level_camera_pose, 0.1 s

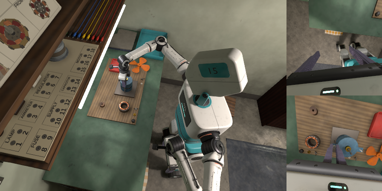R -76 1111 806, 0 100 0, 17 0 99, 14. L 191 1023 241, 0 100 0, -9 0 100, 128. Base. Camera 2103, 5 84 54, 100 -6 0
R481778451500600500517500599014 L548756310500600500491500600128 B500500500

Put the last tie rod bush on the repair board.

R481773451500600500517500599000
